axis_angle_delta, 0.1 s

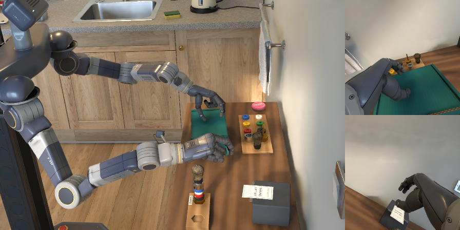R 722 -274 183, 72 26 -64, 65 6 76, 26, tips 15 26 124, 23 67 126, 6 67 126, -10 40 66, -21 39 59. L 669 110 100, 28 -35 -89, -95 -20 -22, 49, tips 14 -15 124, 23 -79 126, 7 -80 125, -10 -40 66, -22 -39 60. Base. Camera 750 -1476 1000, -13 86 -49, 99 11 -7

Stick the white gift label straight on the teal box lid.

right position: 1.4 -3.5 -1.9; rotation: 0.83 -0.54 0.13 3.8; gripper: 2.6; thumb: 0.0 0.0 0.0; index: 0.0 0.0 0.0; middle: 0.0 0.0 0.0; ring: 0.0 0.0 0.0; little: 0.1 0.0 0.0
left position: 0.1 0.0 -0.1; rotation: 0.07 -1.00 -0.04 0.3; gripper: 4.8; thumb: 0.0 -0.1 0.0; index: 0.0 0.0 0.0; ring: 0.0 0.0 0.0; little: 0.1 0.0 -0.1
base: 0.0 0.0 0.0
